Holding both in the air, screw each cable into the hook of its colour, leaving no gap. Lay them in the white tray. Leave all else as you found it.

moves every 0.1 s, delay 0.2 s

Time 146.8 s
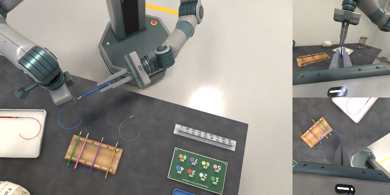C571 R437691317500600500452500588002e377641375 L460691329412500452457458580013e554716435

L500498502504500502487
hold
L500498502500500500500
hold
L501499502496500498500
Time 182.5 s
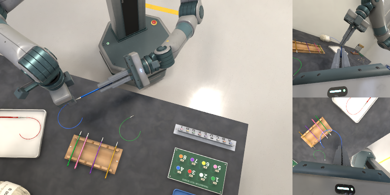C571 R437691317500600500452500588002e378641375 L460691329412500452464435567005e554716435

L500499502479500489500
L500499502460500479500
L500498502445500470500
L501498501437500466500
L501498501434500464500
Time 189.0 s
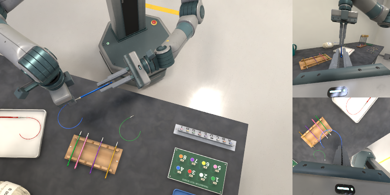C571 R437691317500600500452500588002e377641375 L460691329412500452455466582013e555715435

L501498501
L501498501504500502487
hold
hold
L500499502
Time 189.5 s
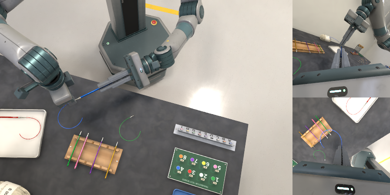C571 R437691317500600500452500588002e377641375 L460691329412500452464434566005e554715435

L500499502496500498500
L500499502479500489500
L500499502460500478500
L500499502445500470500
L501499502437500466500
L501499502434500464500
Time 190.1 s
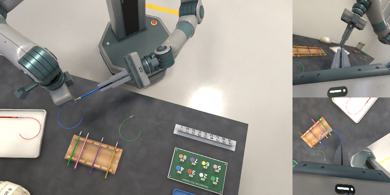C571 R437692317500600500452500588002e377641375 L460691329412500452459450576005e554715435

L501499501433500464500e496500499
L501499501432499464500
L500499501432499464500
L500498501432499464500
L501498501433499463500
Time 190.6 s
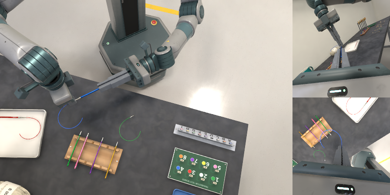C571 R437692317500600500453500588002e377641375 L460691329412500453458546578005e554715434

L501498501432499463500
L501498501432499464500
L501498501432499464500e495501500
L501498501432499464500
L500498501432499464500
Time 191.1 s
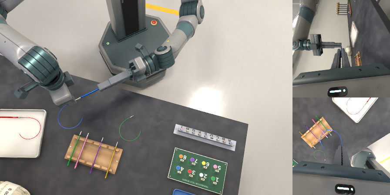C571 R437691317500600500453500588002e377641375 L460691329412500453498600504005e555715434

L500498501432500464500
L500498502432500464500
L501498502432500464500
L500498502432500464500
L500498502432500464500
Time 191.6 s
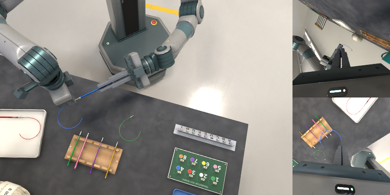C571 R437691317500600500453500588002e377641375 L460691329412500453540554426005e554715434

L500498501433500464500e494501500
L500498501433500465500
L500498502433500464500
L501498502432500464500
L501498502432500464500
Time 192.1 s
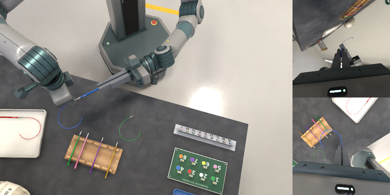C571 R437691317500600500452500588002e377641375 L460691329412501452542455421005e554715434

L501498502432500464500
L500498501432500464500
L500498502436500466500
L500498502453500475500
L500498502472500485500
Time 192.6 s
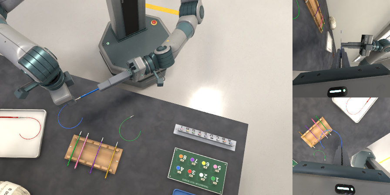C571 R437691317500600500452500588002e378641375 L460691329412500452503400495005e555715434

hold
hold
hold
hold
L501499502520500512510e494501501
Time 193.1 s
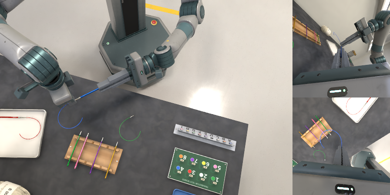C571 R437691317500600500452500588002e378641375 L460691329412500452481408535005e555715434

L501499502541500523508
L501499502557500531500
L501499501563500534500
L500498501566500536500e496500499
L500498501567500536500
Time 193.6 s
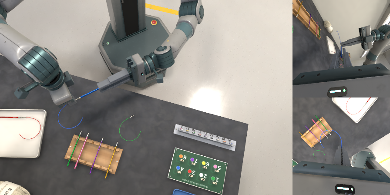C571 R437691317500600500452500588002e377641375 L460691329412500452498400504013e554715435

L500498502567500537500
L501498502567500536500
L501499502567500537500
L501499502567500536500e497500499
L500499502567500537500
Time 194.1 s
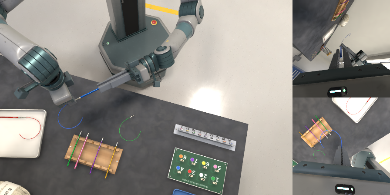C571 R437691317500600500452500588002e377641375 L460691329412500452540445427013e554715434

L500498502567500536500
L500498502567500536500
L500498502567500536500
L501499501567500537500
L501499501567500537500
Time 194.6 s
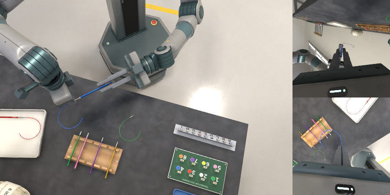C571 R437691317500600500452500588002e378641375 L460691329412500453543544421013e554716434

L501499501567500536500e496499500
L500498502567500536500
L500498502567500536500
L500498502567500536500
L501499502567500536500
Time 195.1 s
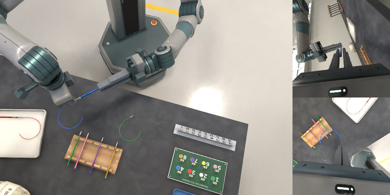C571 R437691317500600500452500588002e378641375 L460691329412500453503600493013e554715435

L501499502567500536500
L501498502567500537500
L500498502567500537500e496500499
L500498502567500537500
L500499502567501536500
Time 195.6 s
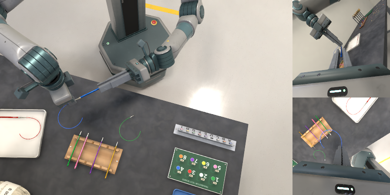C571 R437691317500600500452500588002e377641375 L460691329412500452461557572013e555715435

L501499501567501536500
L501499501564501534500e498498498
L501498501547500525500
L500498502528500515500
hold
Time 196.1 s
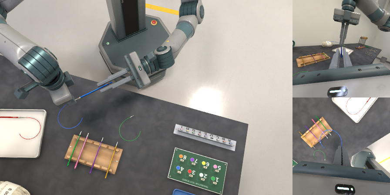C571 R437691317500600500452500588002e377641375 L460691329412500453457459580013e555715434

L500498502504500502487
hold
hold
hold
L501499502496500499500
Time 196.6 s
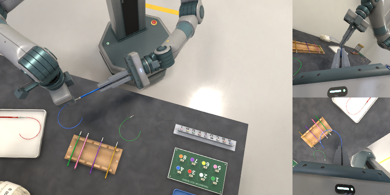C571 R437691317500600500452500588002e378641375 L460691329412500452464435567005e555715434

L500499502479500489500
L500499502460500479500
L500498502444500470500
L501498502437500466500
L501498501434500464500
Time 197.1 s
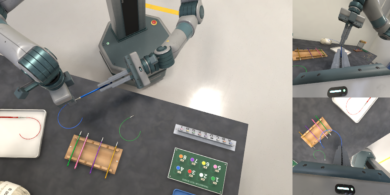C571 R437691317500600500452500588002e378641375 L460691329412500452457459580005e554715434

L501498501433500464500
L501499501433500464500e495500500
L500499502432499464500
L500499502432499464500
L500499502432499464500
